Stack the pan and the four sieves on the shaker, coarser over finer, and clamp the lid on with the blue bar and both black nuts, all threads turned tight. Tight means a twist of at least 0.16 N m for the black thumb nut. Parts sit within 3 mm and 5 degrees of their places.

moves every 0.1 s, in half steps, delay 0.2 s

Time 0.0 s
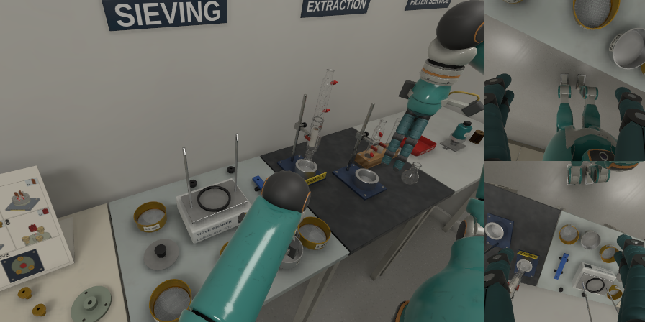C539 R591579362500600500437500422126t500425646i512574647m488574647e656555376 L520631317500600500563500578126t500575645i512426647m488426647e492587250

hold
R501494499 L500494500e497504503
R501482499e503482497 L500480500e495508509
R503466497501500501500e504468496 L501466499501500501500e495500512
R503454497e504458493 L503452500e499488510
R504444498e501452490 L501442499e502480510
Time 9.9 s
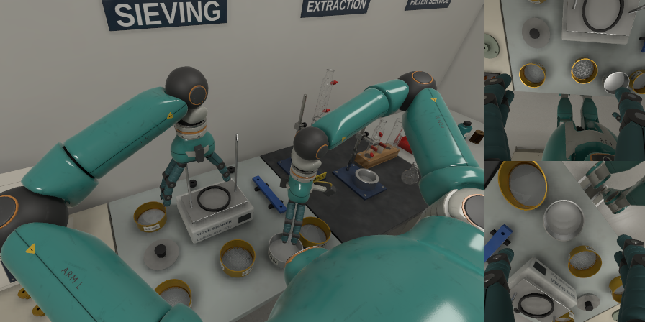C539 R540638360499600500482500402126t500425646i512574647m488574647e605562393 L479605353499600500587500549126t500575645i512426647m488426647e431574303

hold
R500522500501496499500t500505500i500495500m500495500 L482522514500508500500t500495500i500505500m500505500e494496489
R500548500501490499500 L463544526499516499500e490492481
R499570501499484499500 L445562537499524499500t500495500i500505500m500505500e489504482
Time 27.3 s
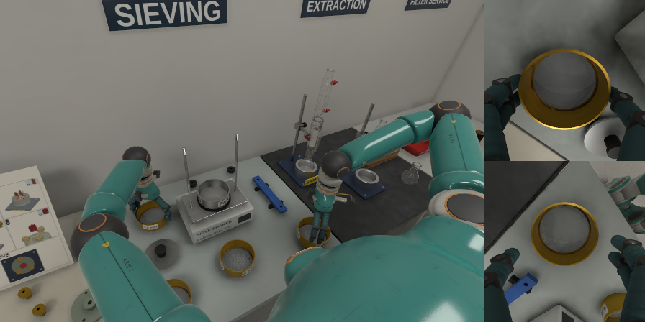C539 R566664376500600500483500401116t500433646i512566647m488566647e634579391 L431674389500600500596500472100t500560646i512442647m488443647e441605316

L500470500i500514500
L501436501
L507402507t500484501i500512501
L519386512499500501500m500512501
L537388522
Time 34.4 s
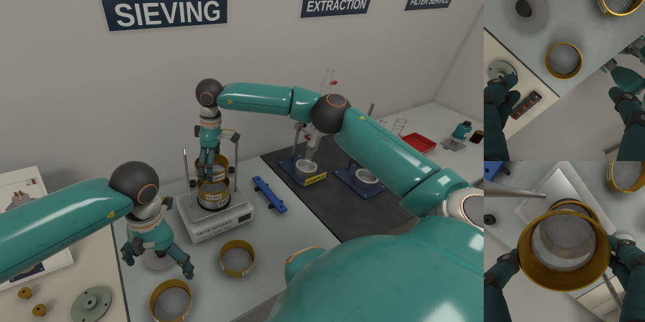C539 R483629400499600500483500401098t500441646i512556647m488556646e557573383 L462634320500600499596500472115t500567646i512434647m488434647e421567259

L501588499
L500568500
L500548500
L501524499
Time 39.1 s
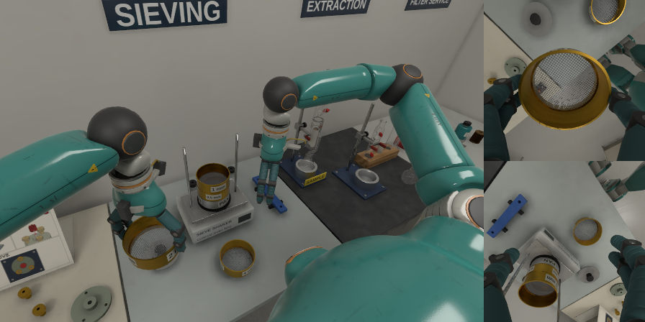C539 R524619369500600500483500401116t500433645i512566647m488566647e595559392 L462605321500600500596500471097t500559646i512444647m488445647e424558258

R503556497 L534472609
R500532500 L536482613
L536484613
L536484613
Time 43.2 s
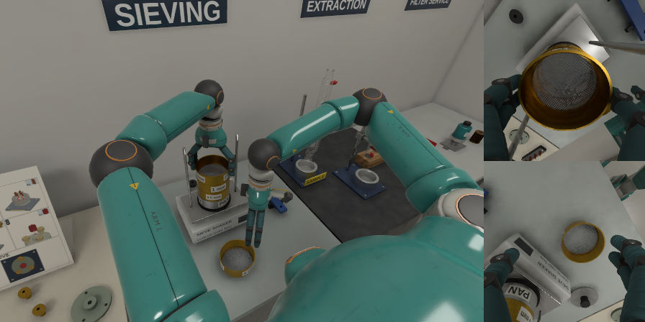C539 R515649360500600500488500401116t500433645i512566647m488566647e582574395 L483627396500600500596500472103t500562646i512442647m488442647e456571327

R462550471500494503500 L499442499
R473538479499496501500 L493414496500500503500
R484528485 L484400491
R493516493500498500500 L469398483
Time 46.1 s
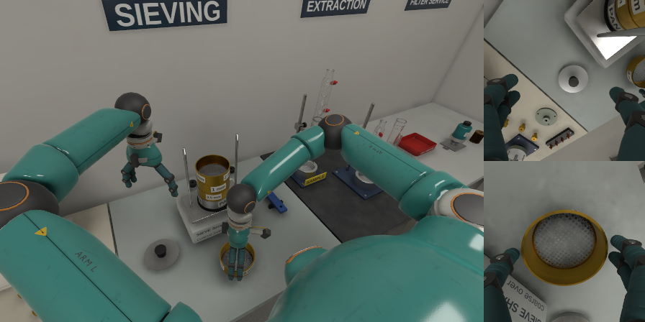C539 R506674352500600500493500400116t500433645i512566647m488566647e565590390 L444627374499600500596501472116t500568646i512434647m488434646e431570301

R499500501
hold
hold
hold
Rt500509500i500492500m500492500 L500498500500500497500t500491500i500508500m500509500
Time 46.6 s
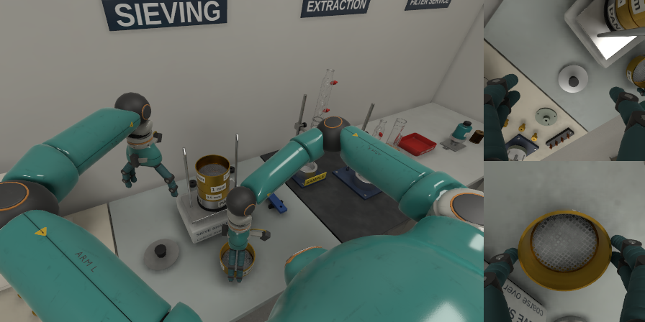C539 R505676352500600500493500400116t500433645i512566647m488566647e565591390 L444627374499600500596501472116t500568646i512434647m488434646e431570301

Rt500513500i500488500m500488500 Lt500488500i500512500m500513500
Ri500488500m500488500 L500498500t500489500i500512500m500513500
Rt500500501i500500501m500500501 Lt500493500i500512500m500513500
Rt500504502i500497501m500498501 Lt500495500i500512500m500513500
Rt500512502i500492501m500493501 Lt500495500i500512500m500513500
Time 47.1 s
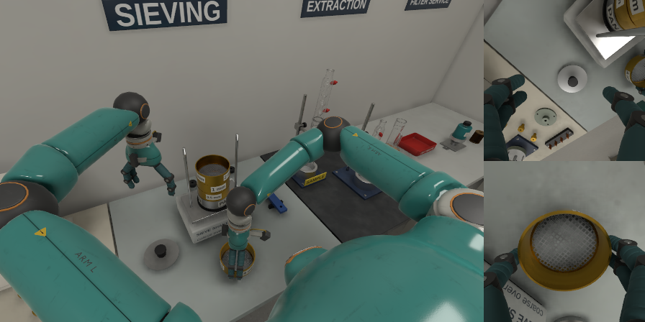C539 R505676352500600500493500400099t500441645i512558647m488557647e565591390 L444627374500600500596500472095t500557646i512444647m488445646e431570301

Rt500515501i500489501m500489501 Lt500494500i500512500m500513500
Rt500515501i500487501m500487501 Lt500492500i500512500m500512500
Rt500516500i500486501 Lt500491500i500512500m500506500
R500494500 Lt500490500i500505500m500505500
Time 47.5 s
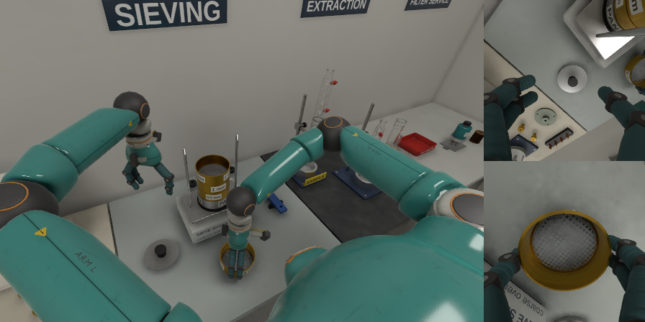C539 R505676352500600500493500400098t500442646i512557647m488557647e565591390 L444627374500600500596500472078t500552646i512456647m488458646e431570301

R500468503 Lt500491500i500505500m500504500
R498434509501502501500 Lt500489500
R494404516501504501500 Lt500499500i500504500
R493386523 Lt500494499i500507499m500507499
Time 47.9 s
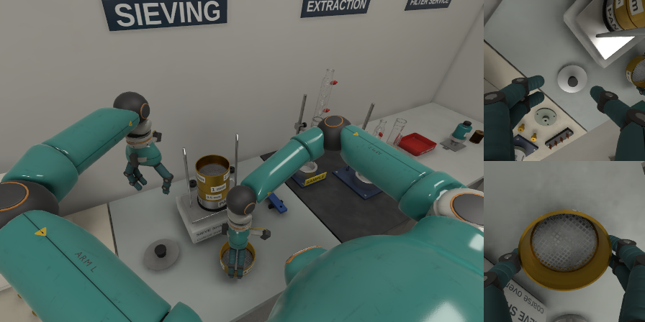C539 R506675353500600500493500400097t500443646i512557647m488557647e565590390 L444627374500600500596500472058t500542646i512467647m488466646e431570301

R490378532499502499500 Lt500499500i500501500m500500501
R488378535499504499500 Lt500492499i500503499m500503500
R488380535500504500500 Lt500497500i500497500m500498500
R489380536
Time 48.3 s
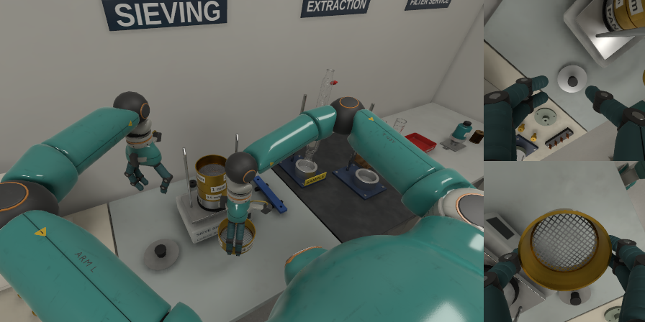C539 R504649358500600500491500400097t500443646i512557647m488557647e569577391 L444627374500600500596500472045t500535645i512472646m488472646e431570301

R488380537500504500500e511440485 Lm500498500
R484382542
R475398558500504500500
R463420577
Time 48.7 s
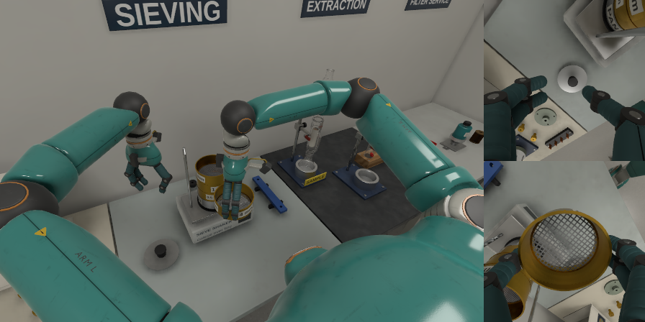C539 R501623366499600500488500401097t500443646i512557647m488557647e573564389 L444627374500600500596500472044t500532645i512470646m488470646e431570301

R452454596501502499500
R445482604501504499500
R449510594
R458526577501504501500
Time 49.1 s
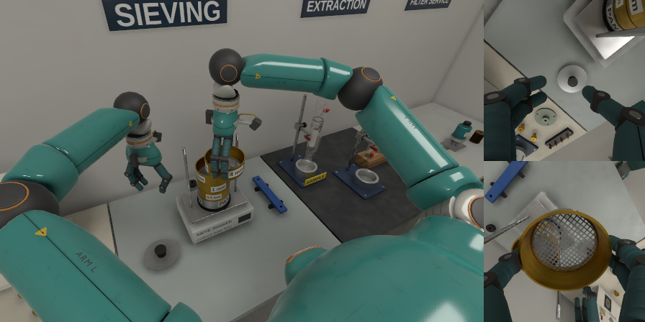C539 R493605382500600500486500401097t500443646i512557647m488557647e567558384 L444627374500600500596500472045t500532645i512470646m488470646e431570301

R473536551
R486536528
R495524512
hold
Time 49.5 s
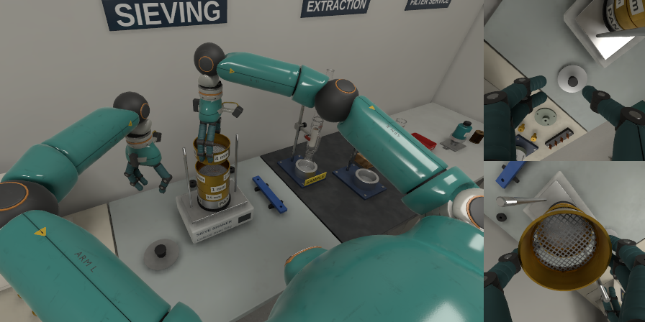C539 R484608398500600499484499401097t500443646i512557647m488557647e556564380 L444627374500600500596500472045t500532645i512470646m488470646e431570301

hold
R500500500
hold
R501500499 B501500500
R504500496 B503501500
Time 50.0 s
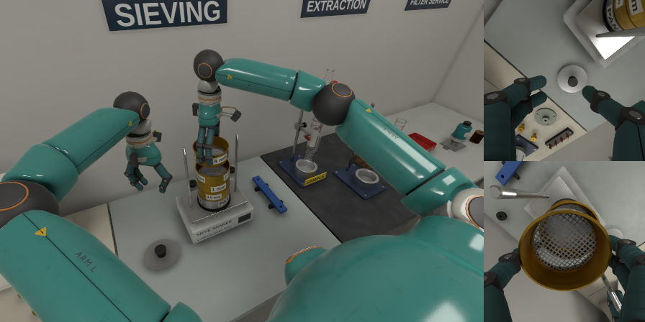C539 R483611399499600500483500401097t500443646i512557647m488557647e555565380 L444627374500600500596500471045t500532645i512470646m488470646e431570301

R507498493 B505501500
R508498491 B506502500
R511498488 B508502499
R513500485 B510503499
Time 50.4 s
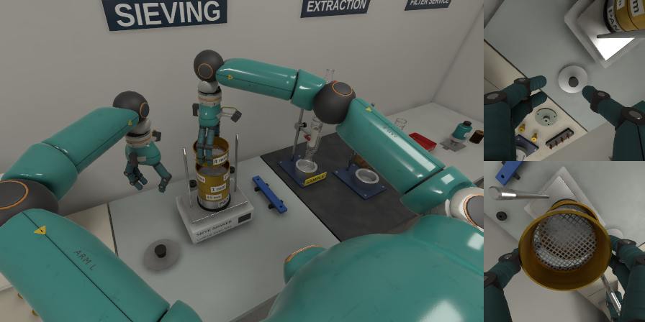C539 R484612399499600500483500401097t500443646i512557647m488557647e556565382 L443627375500600500596500472045t500532645i512470646m488470646e431570302

R515500484 B511503499
R516500482 B512504500
R519498479 B513504500
R519498476 B514504499
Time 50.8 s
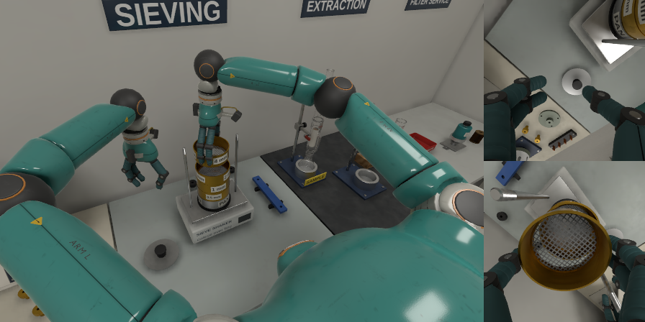C539 R484612399499600500483500401097t500443646i512557647m488557647e557564387 L440627378500600500596500471045t500532645i512470646m488470646e428570305

R520498478 B515504499
R521500479 B515504499
R520500478 B515504499
R521498476 B515504499
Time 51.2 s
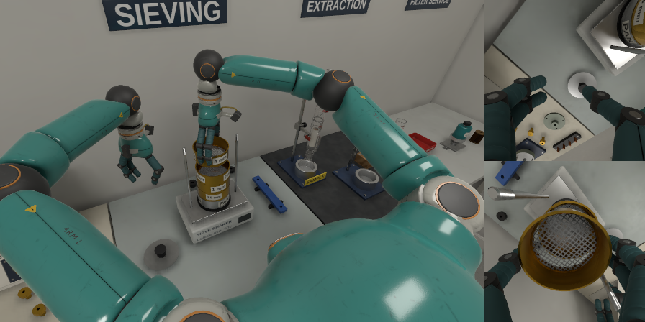C539 R484611399499600500483500401097t500443646i512557647m488557647e558563394 L436627382500600500596500471045t500532645i512470646m488470646e423570310

R521496476 B515504500
R520498478 B515504500
R517500481 B514504499
R517500481499498499500 B512504499
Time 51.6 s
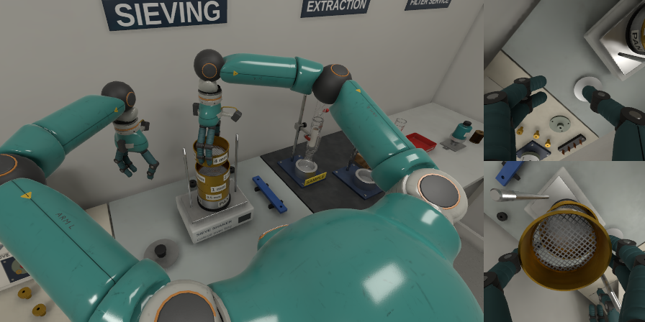C539 R484611399499600500483500402097t500443646i512557647m488557647e559562401 L431627388500600500596500471045t500532645i512470646m488470646e418570315

R517498481 B511504499
R515498484 B510503500
R511498488 B509502500
R509500490500500500500 B507502500
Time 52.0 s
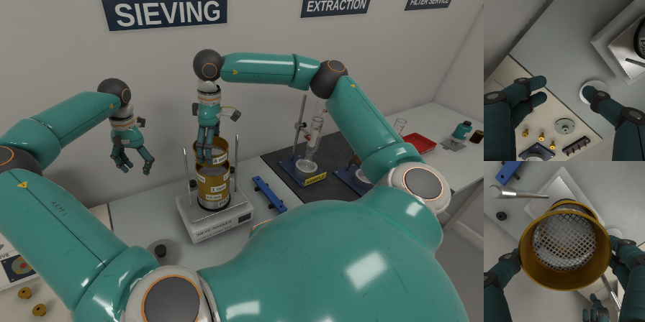C539 R484612399500600500483500401097t500443646i512557647m488557647e558561406 L427627393500600500596500471045t500532645i512470646m488470646e414570319

R508498491 B505502499
R505498494 B503501499
R503498497
hold
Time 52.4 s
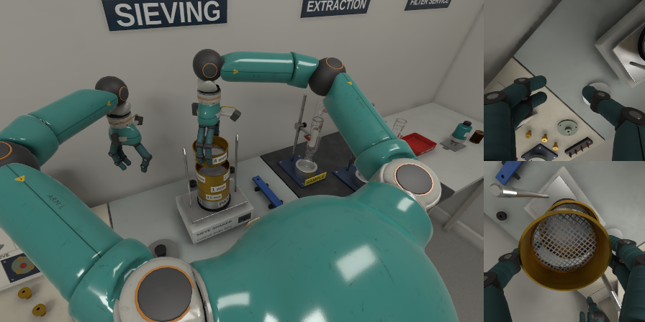C539 R483612399500600500483500401097t500443646i512557647m488557647e558561409 L425627395500600500596500471045t500532645i512470646m488470646e412570322

hold
hold
hold
R500498500 L500502500
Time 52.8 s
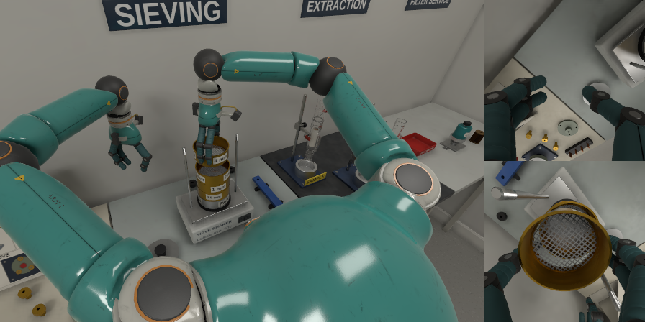C539 R484612399500600500483500401097t500443646i512557647m488557647e558561409 L425627395500600500596500471045t500532645i512470646m488470646e412570322

R500496500 L500510500e495520503
R500494500e499508504 L500522500499500499500e489540506
Re498516509 L500530500e485552508
Re496520510 L500530500e483556507
Re495522509 L500532500e483558507
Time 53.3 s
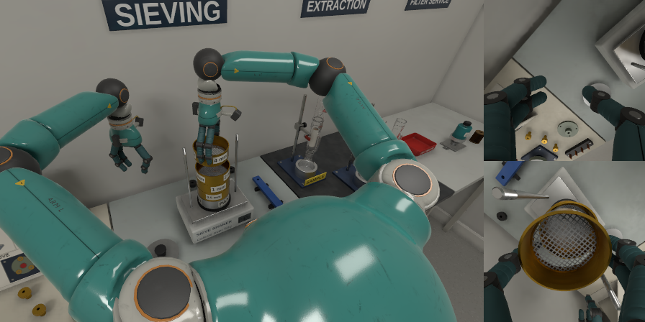C539 R484611399500600500483500401097t500443646i512557647m488557647e558561409 L425629395501600500596499470045t500532645i512470646m488470646e411574323

Re495524506 L500532500500500500500e485558505
R501498499e493530507 L500536500e485564508
Re493528505 L500532500e486562506
Re493526502 L500530500e490558505
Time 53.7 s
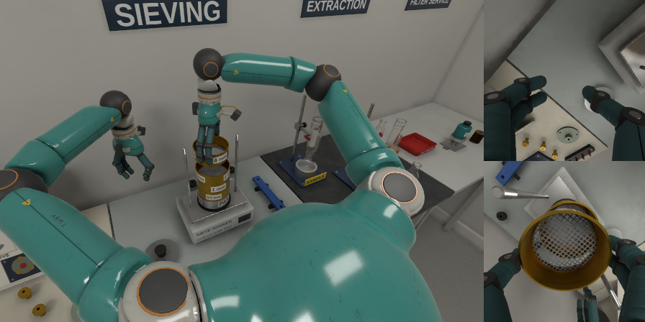C539 R484611399500600499483499401097t500443646i512557647m488557647e557567411 L425638395501600499596499471045t500532645i512470646m488470646e407587324

R500498500e492524500 L500528500e490554505
R500500500e493520499 L500526500e493548505
R500502500e494518500 L500522500501500501500e495542503
Re494514500 L500516500e496534502
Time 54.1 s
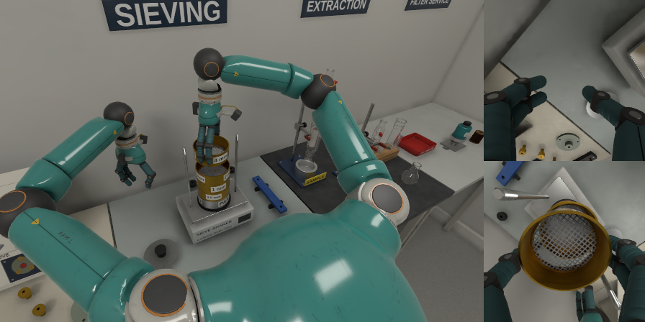C539 R484611399499600500483500401097t500443646i512557647m488557647e555573412 L425645395501600499596499470045t500532645i512470646m488470646e405600326

R500502500 L503512500e497524500
R500502500 L503506500e500514503
L500500500e500506500
Le500502500
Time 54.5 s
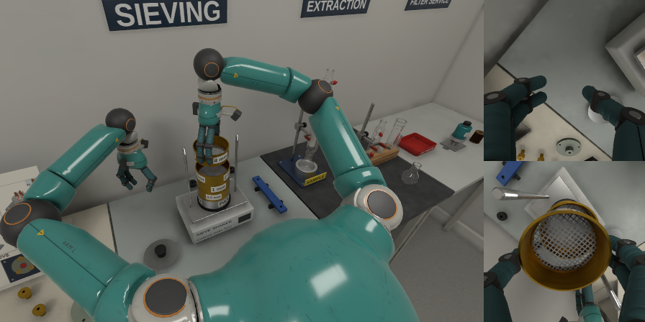C539 R484611399500600500483500401097t500443646i512557647m488557647e554576412 L425648395500600500596500471045t500532645i512470646m488470646e404608326

hold
L500500500
R501502499
R502506491
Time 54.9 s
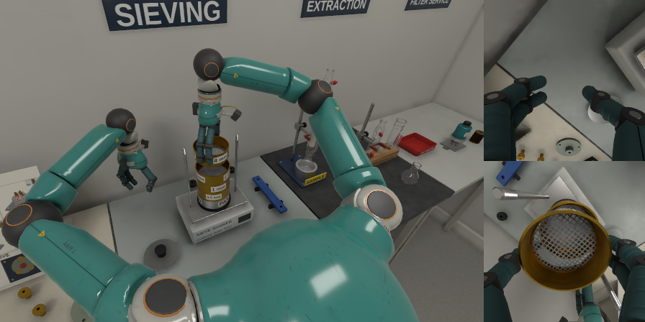C539 R484611399500600500483500401097t500443646i512557647m488557647e554576412 L425648395500600500596500470045t500532645i512470646m488470646e404609327

R505512486e510492498
R505514488e513490498
R503514494e507492498
R501514499
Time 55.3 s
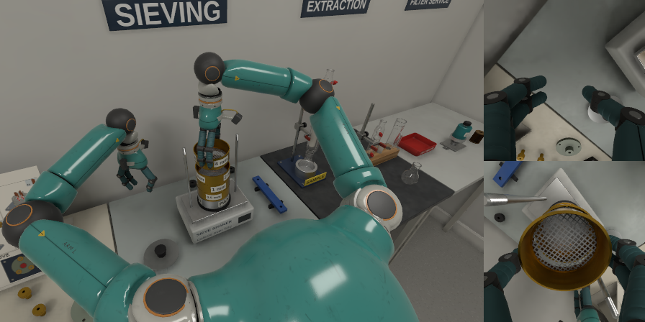C539 R484613397500600500483500401097t500443646i512557647m488557647e555575412 L425648395500600500596500470045t500532645i512470646m488470646e404609327

R500514500
R500512500
R500510500
R500510500
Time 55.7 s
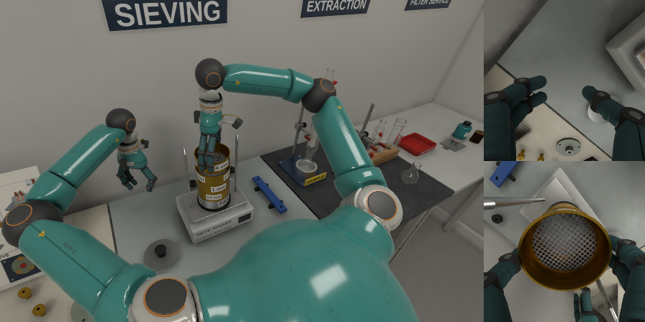C539 R485616397500600500483500401097t500443646i512557647m488557647e556575412 L425648395500600500596500470045t500532645i512470646m488470646e404609327

R500510500
R499508499
R500508500
R500504500
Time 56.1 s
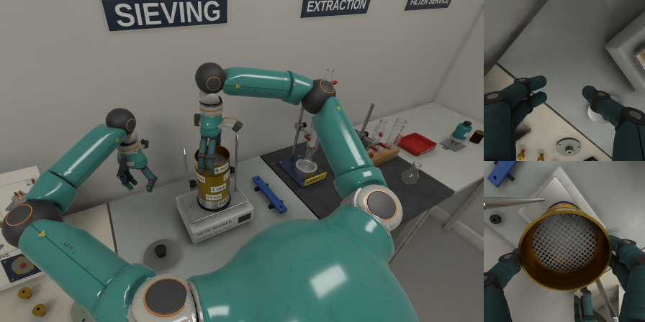C539 R485619397500600500483500401097t500443646i512557647m488557647e556576413 L425648395500600500596500470045t500532645i512470646m488470646e404609327

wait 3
R500502500
R500506500
R500508500
R500498500
hold
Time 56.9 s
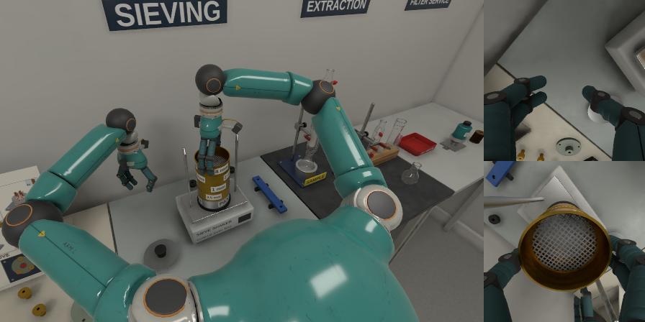C539 R484619397499600500483500401097t500443646i512557647m488557647e556577413 L425648395500600500596500470045t500532645i512470646m488470646e404609327

hold
R500500500
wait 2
R500502500
R500504500
R500500500
hold
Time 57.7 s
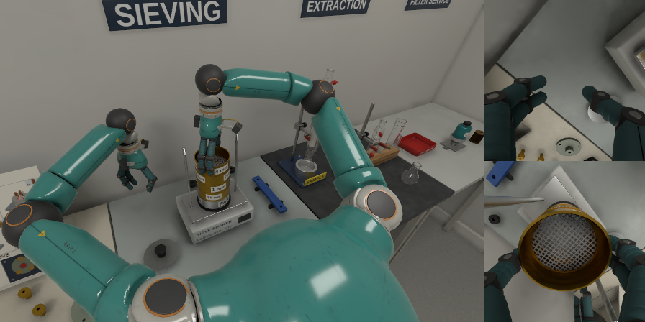C539 R484619397499600500483500401097t500443646i512557647m488557647e556577413 L425648395500600500596500470045t500532645i512470646m488470646e404609327

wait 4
R500498500t500514501i500487501m500488501 L514510475
Rt500506501i500494501m500495501 L530520446
Rt500499500i500501500m500501500 L542528420
Rt500498500i500502500m500502500 L551534404
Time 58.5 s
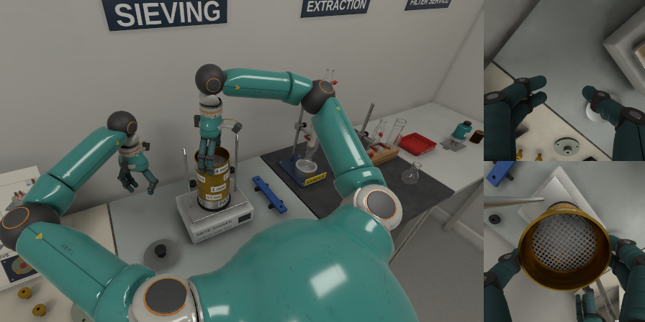C539 R484619397500600500483500401098t500443646i512557647m488557647e556577413 L427650392500600500596500470045t500532645i512470646m488470646e403609325

Rt500497500i500503500m500503500 L555538399
R500494500t500497500i500504500m500504500 L554540401
R500468500500506500500t500493500i500507500m500507500 L547536411
R501438501501512499500i500505500 L540532426e489496458
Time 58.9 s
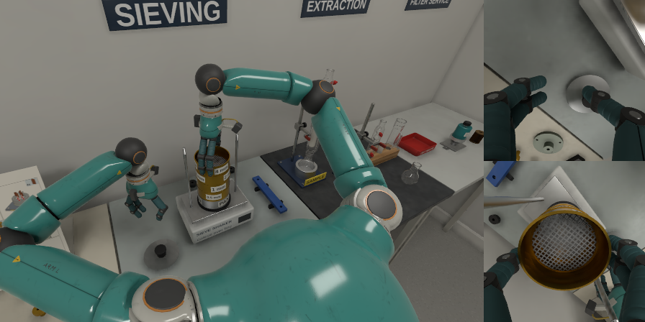C539 R484619397500600500483500401103t500439646i512560647m488559647e556577413 L438657371499600500596501470045t500532645i512470646m488470646e397611312

R513410504501518499500 L530530446
R530398511500522500500m500501499 L518524465
R565428526500524500500 L509514484499500499500
R598468537500524500500 L504504496
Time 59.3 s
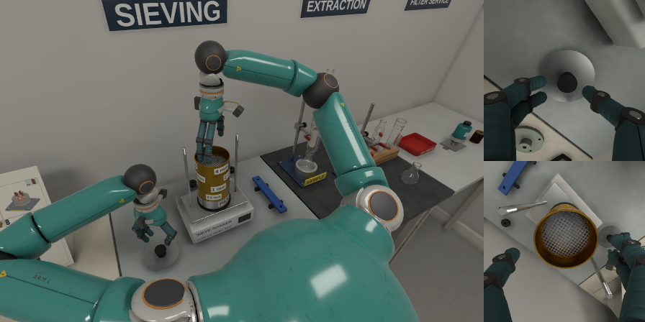C539 R486604397500600500473500404115t500433646i512565647m488565647e556571410 L446665357499600500596501470045t500532645i512470646m488470646e395611303

R614502543500524500500m500501500
R617518543500524497500
R614526543500526497500
R613532542500526500500
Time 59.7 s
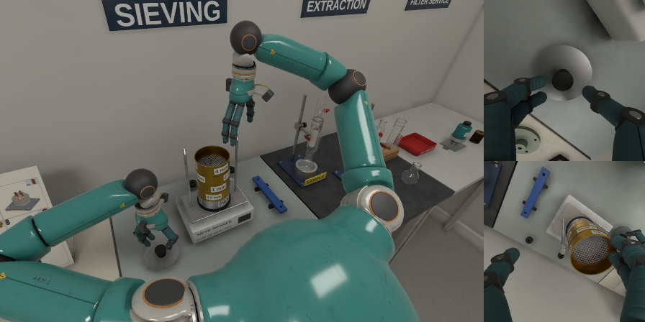C539 R508598405499600500455500410116t500433646i512565647m488566647e573568412 L447666356500600500596500471045t500532645i512470646m488470646e395612302

R601554537500524500500
R582576531500524497500e593536489
R549600520500524497500
R522616509500524500500
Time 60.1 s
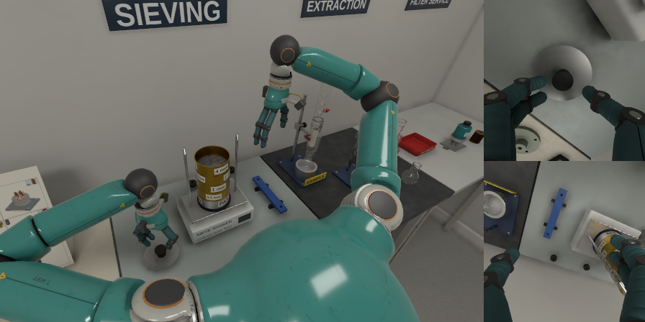C539 R531608414499600500439500421116t500433646i512565647m488566647e598575413 L447666356500600500596500471045t500532645i512470646m488470646e395612302

R506624503500524500500
R501626501500524500500
R499626501500524500500
R499624501500524500500e501532511
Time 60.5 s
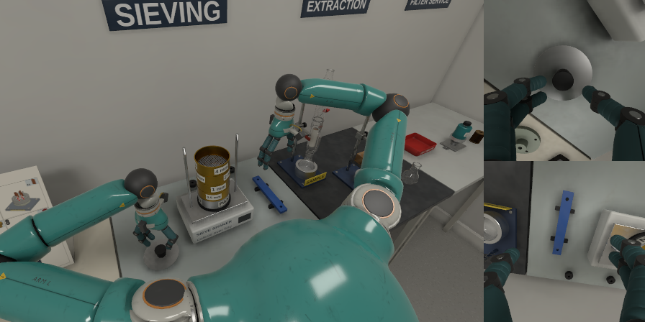C539 R536634416500600500426500433116t500433646i512565647m488566647e609584412 L446665356500600500596500471045t500532645i512470646m488470646e395612302

R500610500500522500500e499526510
R500590500500518500500
R500568500500514500500
R500550500501510501500
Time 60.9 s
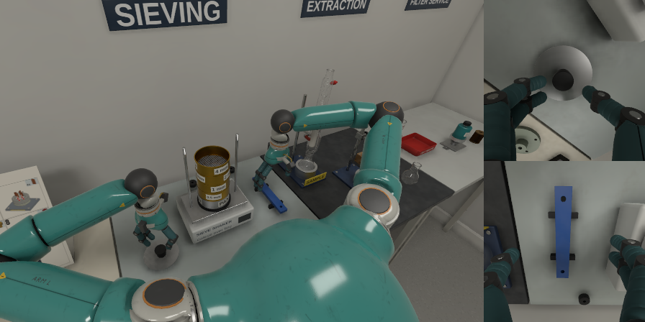C539 R536657416501600500416501446116t500433646i512565647m488566647e610591415 L446666356500600500596500471045t500532645i512470646m488470646e395612302

R500524500
R500508500
hold
hold
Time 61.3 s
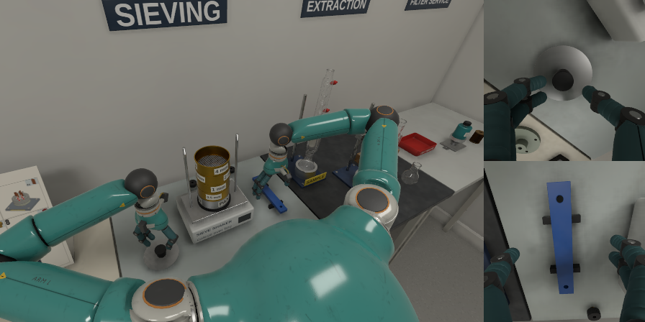C539 R536668416500600501412501452116t500433646i512565647m488566647e609595416 L446666356500600500596500471045t500532645i512470646m488470646e395612302

R500498500 L497512500
L497524500
L497530500
L499532499
L500526500501500499500
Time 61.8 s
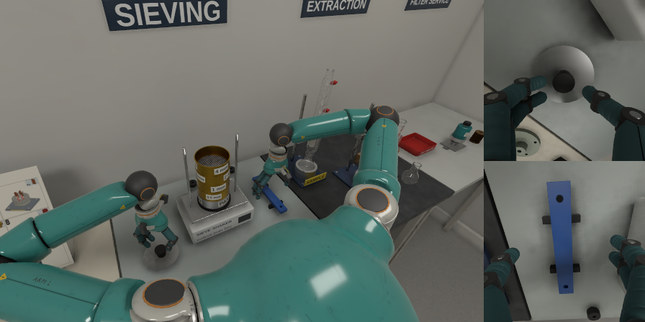C539 R536668416500600501412500452116t500433646i512565647m488566647e609595416 L446668356500600500596500471045t500532645i512470646m488470646e395613302

L500516500
L499508499
hold
L500500500
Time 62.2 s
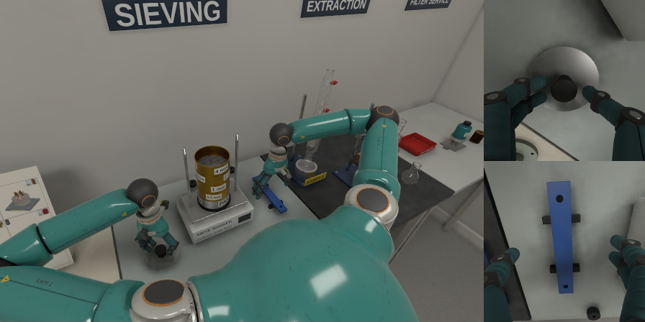C539 R536668416500600501412500452116t500433646i512565647m488566647e609595416 L446674356500600500596500470045t500532645i512470646m488470646e395616301

hold
Rt500504500i500497500m500496500 Lt500496500i500504500m500504500
R500500500497500500500t500512500i500489500m500488500 Lt500488500i500511500m500512500
R500498500 Lt500488500i500511500
Rt500509500i500490500m500489500 Lt500499500i500501500m500501500
Rt500505500i500490500m500489500 Lt500497498i500502499m500502499
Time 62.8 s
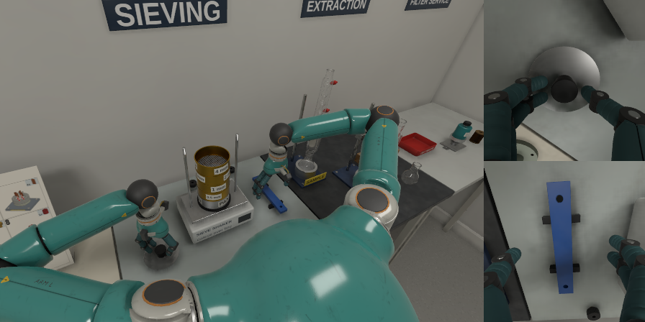C539 R536668416500600500412500452108t500437646i512562647m488562647e609595416 L446674356500600500596500470038t500528645i512473646m488473647e395616301

Rt500504500i500490500m500488500 Lt500492497i500505498m500505498
Rt500505500i500490500m500488500 Lt500486495i500511497m500511497
Rt500507500i500489500m500488500
Rt500508500i500489500m500488500
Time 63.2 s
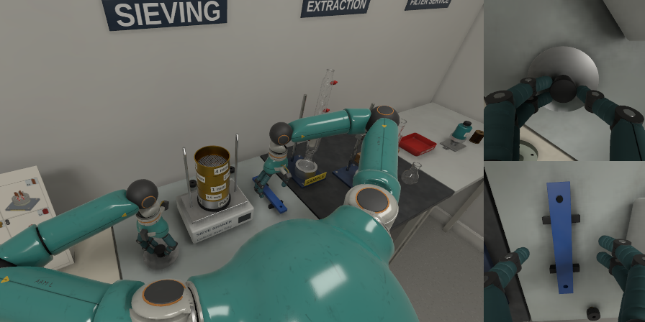C539 R536668416500600500412500452085t500446646i512549647m488548647e609595416 L446674356500600500596500470028t500523645i512477646m488478646e395616301

Rt500509500i500489500m500489500 Lt500489497
Rt500509500i500495500m500495500 L501496501
Rt500508500i500495500m500496500 L507472501
Rt500511500i500496500 L514442502497500500500
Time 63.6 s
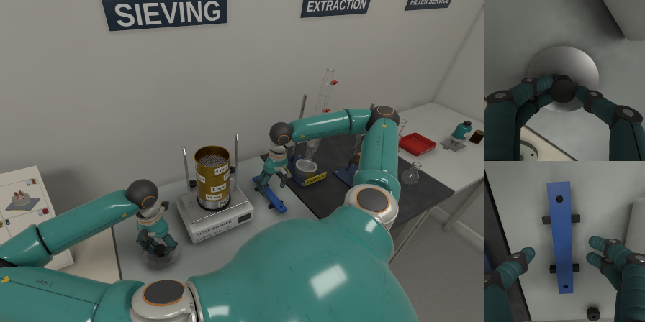C539 R536668416500600500412500452064t500455646i512537647m488535647e609595416 L446674356500600500596500470025t500521645i512478646m488479646e395616301

Rt500502499i500495499m500495499 L527416503
Rt500503500i500497500m500499500 L541402502e512456543
Rt500503499i500497499m500498499 L550398501
Rt500509499i500495499m500496499 L552398501
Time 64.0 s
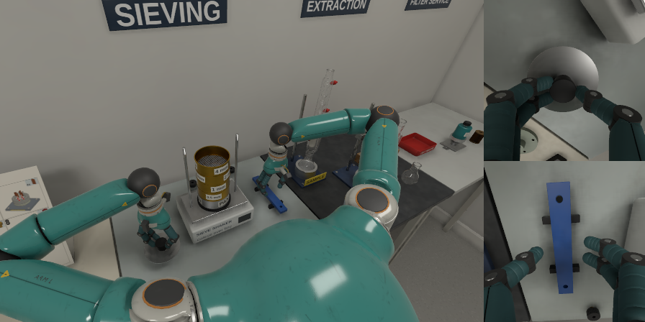C539 R536668416500600500412500452049t500465646i512532647m488531647e609595416 L449663356500600499596500471025t500521645i512478646m488479646e396612305

Rt500501500i500499500m500499500 L555400501
Rt500501500i500501500m500502500 L557402503e534432552
Rm500503501 L558402504e541416544
Ri500502500 L561402504e546414539
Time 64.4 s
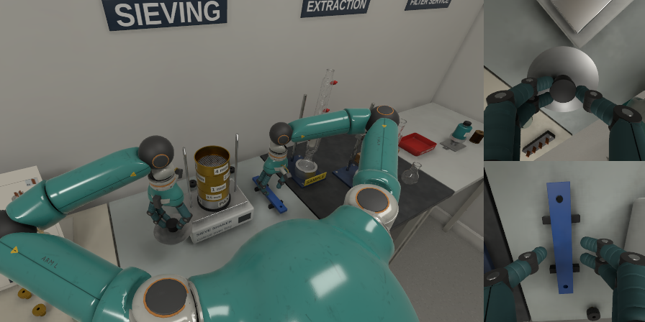C539 R536668416500600500412500452041t500470645i512528646m488527646e609595416 L461640356500600500596500470025t500521645i512478646m488479646e400602317

L563404505e553414534
L564406506e558414528
L569412510500500500500e564418528
L572422521e569436537
